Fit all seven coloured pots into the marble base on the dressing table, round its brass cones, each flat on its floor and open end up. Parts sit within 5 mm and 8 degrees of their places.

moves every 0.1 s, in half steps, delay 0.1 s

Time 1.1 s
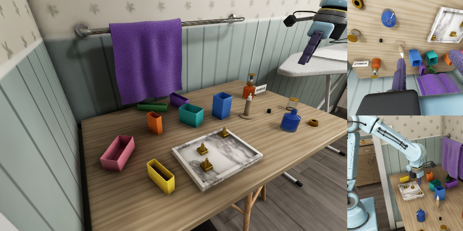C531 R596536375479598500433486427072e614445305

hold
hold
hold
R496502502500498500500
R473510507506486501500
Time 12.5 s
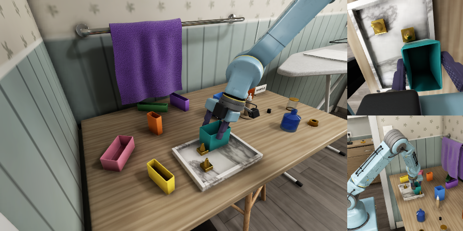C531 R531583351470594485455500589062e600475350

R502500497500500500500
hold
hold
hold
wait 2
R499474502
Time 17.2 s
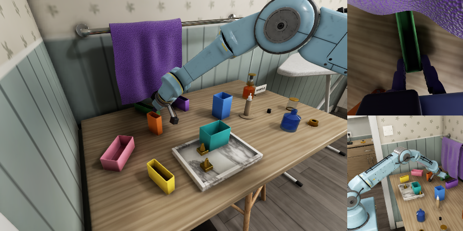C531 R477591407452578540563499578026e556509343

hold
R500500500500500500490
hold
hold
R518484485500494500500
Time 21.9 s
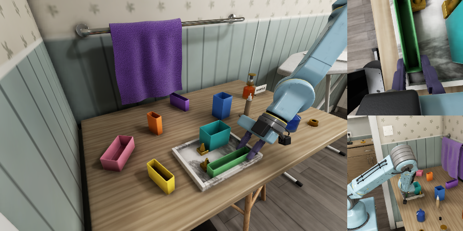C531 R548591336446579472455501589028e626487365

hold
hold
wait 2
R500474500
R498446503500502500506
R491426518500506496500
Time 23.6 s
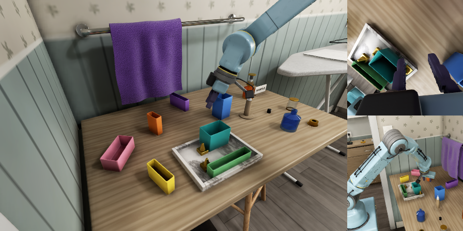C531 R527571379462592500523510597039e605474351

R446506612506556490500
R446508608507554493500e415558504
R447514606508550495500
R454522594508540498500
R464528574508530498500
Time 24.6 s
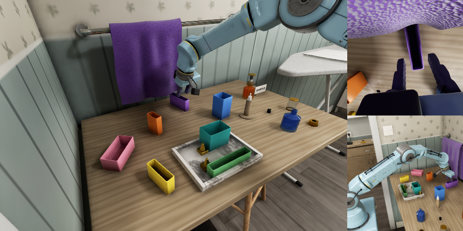C531 R506579420480594528579498561039e571501353

hold
R500504500
R502512501
R502526501500502500500
R502536501
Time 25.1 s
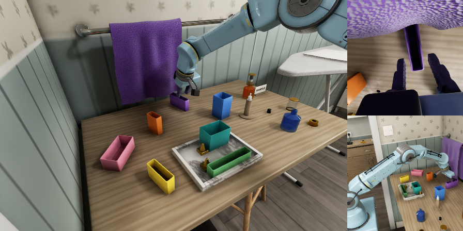C531 R506580420480594529579498561039e571502354

R502536501500500500496
R505526503
R509510505
hold
hold
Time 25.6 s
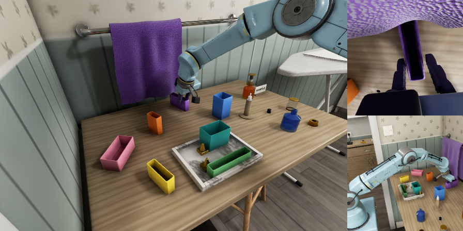C531 R507587421480594529579498561035e571504355

hold
R502500501500500500484
hold
hold
hold
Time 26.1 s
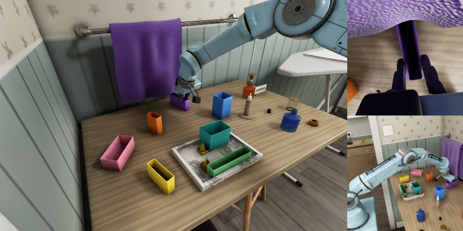C531 R507587421480594529579498561026e571504355

hold
hold
R500500500500500500490
hold
hold
hold
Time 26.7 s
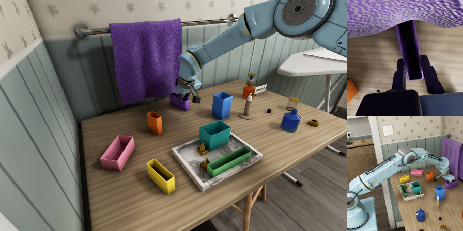C531 R507587421480594529579498561025e571504355

hold
R509494482498502499500
R519490462
R526484450498504499500
R530482443497504498500
R535476432497506498500
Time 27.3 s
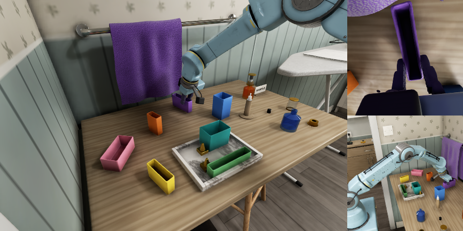C531 R511585414481594528580499559025e573496352

R540472424497506498500
R548460410499506497500
R551450405499508497500
R551436405500508500500
R553428406503508502500
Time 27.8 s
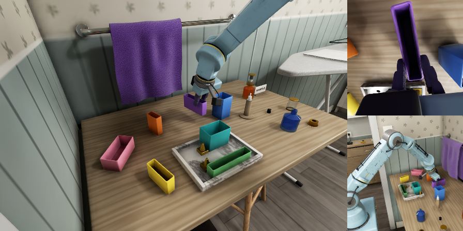C531 R522576393484595528584499554025e578475337

R556434405504508500500
R557450399503508499500
R559474396502506501500
R561494392502506501500
R556512401502506501500
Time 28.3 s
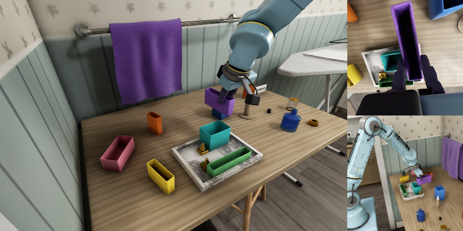C531 R538561366484593532588499548025e588454312

R547524419500504500500
R534530441498504499500
R520528463497502498500
R510518483
hold
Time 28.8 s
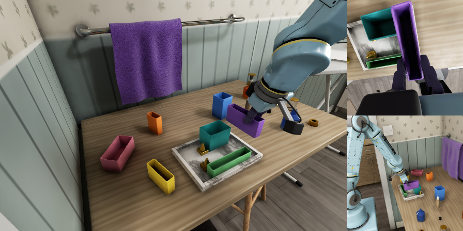C531 R549567346485593532590499544025e588450298

R501500498
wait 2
R499500502
R496502502
R496508502
R500510500
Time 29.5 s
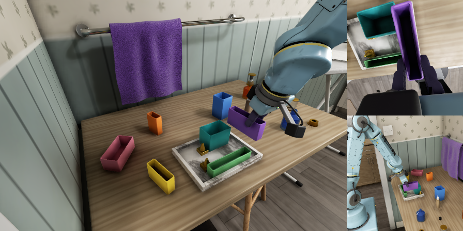C531 R549568346485594532590499544025e586451298

R500510500
R500510500
R500512500
R500512500
R500510500
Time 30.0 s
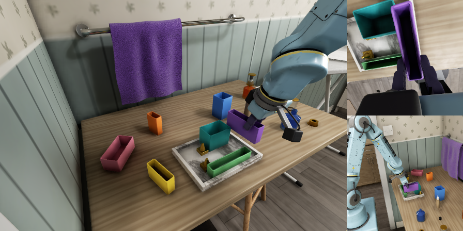C531 R549571346485594532590499544025e583453299

R500510500
R500510500
R500512500
R500512500
R500510500502502501500
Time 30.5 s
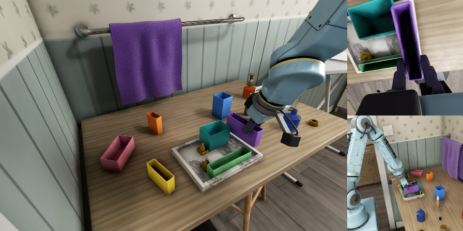C531 R549574346485594532590499545025e580454299

R500510500
R500510500
R502512501
R502512501
R500510500
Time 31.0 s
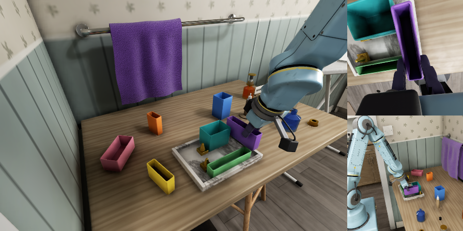C531 R549577346485593532590499544025e576457298

R500510500
R501512498
R500512500
R500510500
R500510500
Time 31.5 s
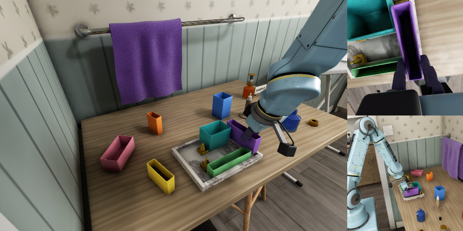C531 R549580346485593532590499544025e572459299

R500512500
R500512500
R500510500
R500510500
R500512500
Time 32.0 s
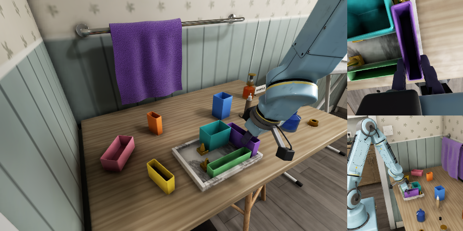C531 R549583346485593532590499544025e570461299

hold
hold
hold
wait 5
R500500500500500500510
R498500499500500500507
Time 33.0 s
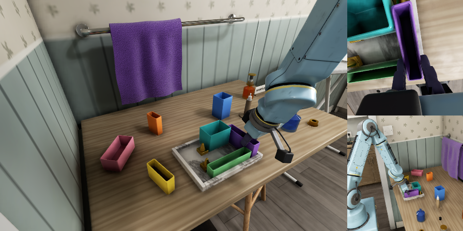C531 R549585346485593532590499544025e568462299

hold
R498500499
hold
hold
hold
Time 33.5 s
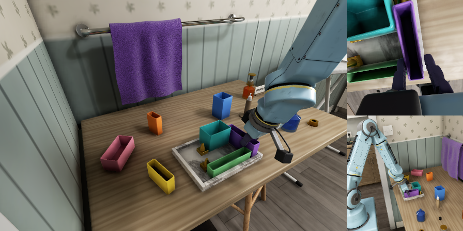C531 R548585346485593532590499544032e568462299

hold
hold
hold
R498500499
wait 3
R496474502
R487446506500500500506
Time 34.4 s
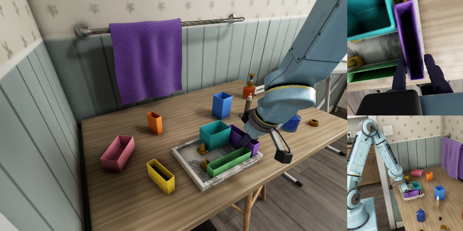C531 R548583346485593532590499544032e570460299

R461436518500496500500
R430442530500492500500
R408462542499488502500
R393480549497486501500
R386496552497486501500
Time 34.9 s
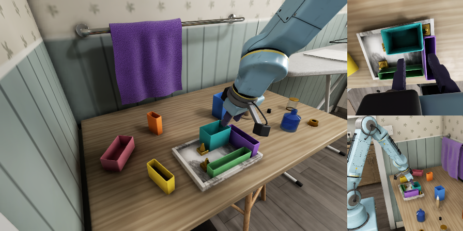C531 R529570355483594530586500551038e578458308

R384500551499484502500
R387502550500484500500
R389502552500484500500
R389504552502484501500
R390504553502486501500
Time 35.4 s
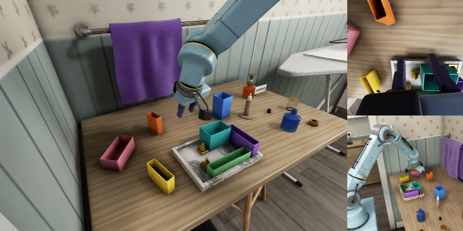C531 R501570367479594527579500562038e569470320

R402508545502488501500
R418510539502490501500
R440514529
R459518517502496501500
R479512508
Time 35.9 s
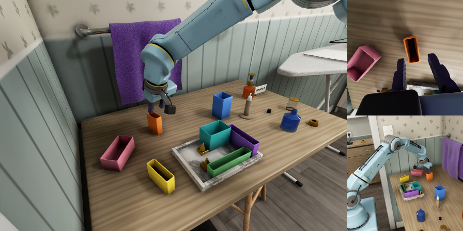C531 R479573377477594526573499568038e557488330

hold
hold
hold
R500512500
R502526501500502500500
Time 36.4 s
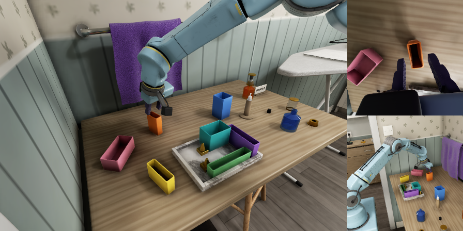C531 R478574378477594526572499569038e555492330

R502538501
R502540501500500500496
R504528505
R507512507
hold
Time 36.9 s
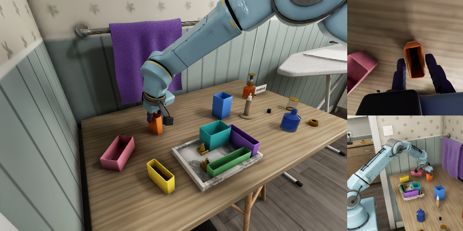C531 R479582379477594526573499569034e554495332

hold
R500502500500500500485
hold
hold
R500500500
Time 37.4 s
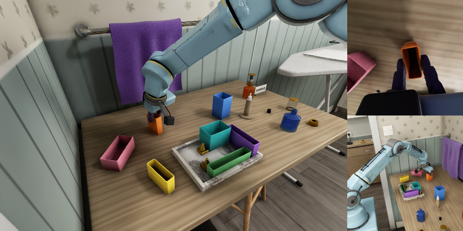C531 R479582379477594527573499569025e554495332

hold
hold
R500500500500500500490
hold
hold
hold
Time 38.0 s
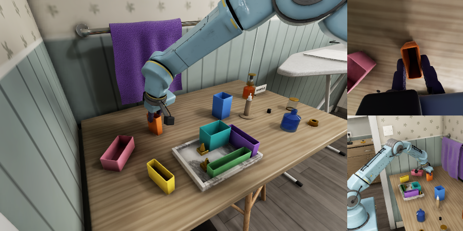C531 R479582379477594527573499569025e554495332

hold
R504476493
R509454482500502500500
R525448455500506500500
R544458428500510500500
R556468408500512500500
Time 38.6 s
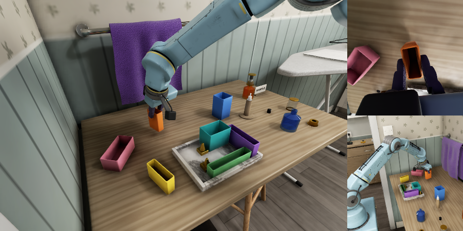C531 R481575375477594527574499567025e557487328

R561482404498516499500
R562490402498518499500
R563490400499518497500
R562492402499516497500
R560494405500516500500
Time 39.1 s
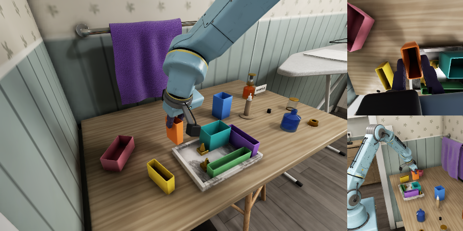C531 R498569349481593530583500555025e563468307

R555496414500514500500
R545500427498510499500e519476450
R531510449498506499500e511488467
R522512464501504498500e501496475
R511508481501502498500e499498486
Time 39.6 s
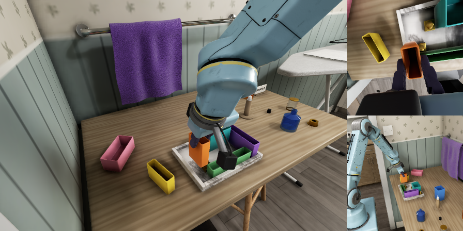C531 R511569327484594531589500546025e569460289

hold
hold
hold
hold
R498504499
R497506501501500503500
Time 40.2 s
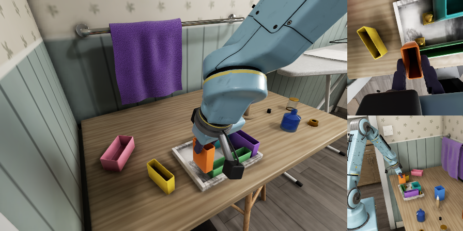C531 R512570326484594532589500545025e568460289

R497508501
R500510500
R500512500
R502510501
R502510501
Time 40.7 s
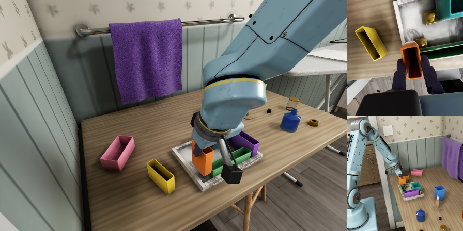C531 R512573326483593532589501545025e566461288

R500510500
R498512499
R500512500
R500512500
R500510500
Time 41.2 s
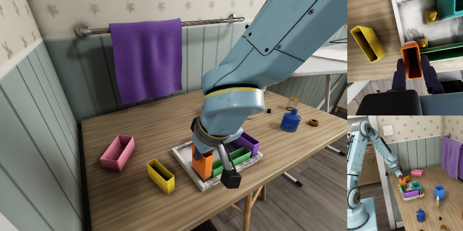C531 R512576326483593532589501545025e564463288

R500510500
R500512500
R500512500
R500510500
R500510500
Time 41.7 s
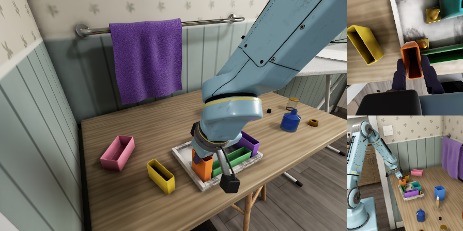C531 R512579326483593532589501545025e562465287

hold
R501502498
hold
R500502500
R500502500498500499510
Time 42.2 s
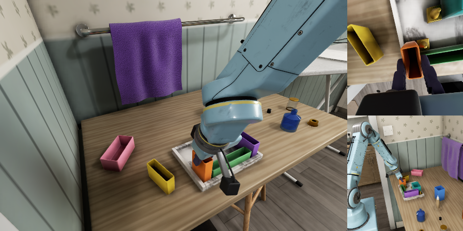C531 R512580326483593532589500545025e561465287

R498502499498500499507
R497502498
hold
hold
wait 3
R497474501
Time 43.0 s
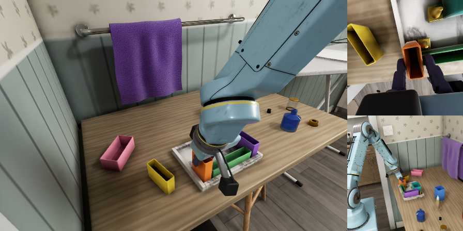C531 R511580326484593531589500545032e561466288

R491452499500500500506
R476446497500496500500
R455462493500490500500
R429488489499482502500
R417516487497476501500
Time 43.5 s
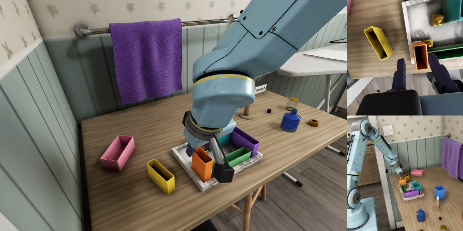C531 R506570325482593531587500548038e566462289

R414534487499476497500
R426538490503480499500
R449536492503486499500
R470528496503492499500
R487516499
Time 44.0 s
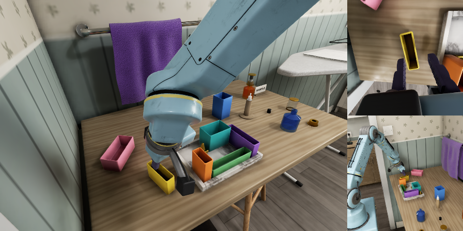C531 R486578322478594528577499564038e554473293

hold
R500500500
hold
R500502500
R500510500
R500520500
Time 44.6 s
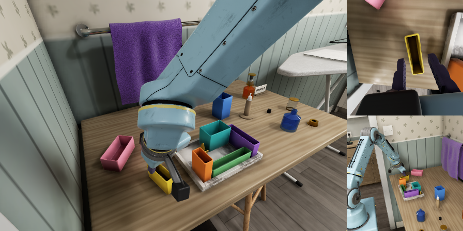C531 R484580322478593528576499565038e552475293

R500532500
R502536501499500502496
R505524503
R507508507
hold
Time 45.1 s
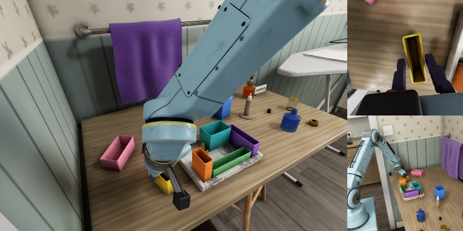C531 R485587322477593528576499565034e549478293

hold
R500500500500500500485
hold
hold
hold
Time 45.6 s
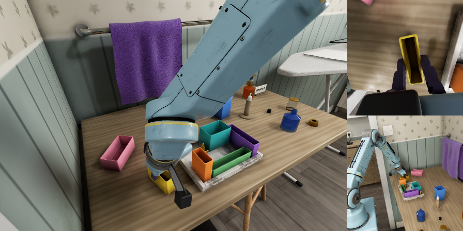C531 R485587323477593528576499565026e549478293

hold
hold
R500502500500500500490
hold
hold
hold
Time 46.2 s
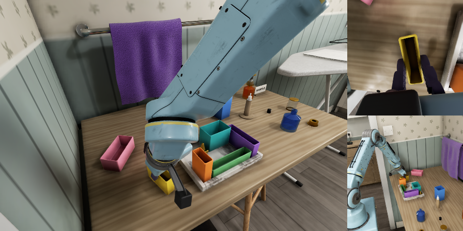C531 R485587323477593528576499565025e549478293

hold
R500474500
R501444503500498500500
R509420512502484501500
R518414520500468500500
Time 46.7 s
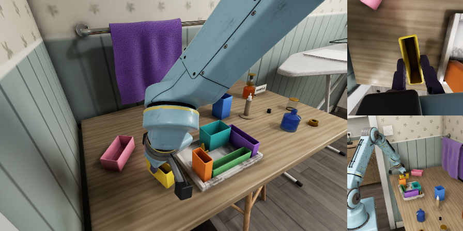C531 R486579323477593527575499566025e552475294

R526424530500454500500
R530442535500444500500
R532460536500442500500
R535468535500442500500
R535476535500444500500
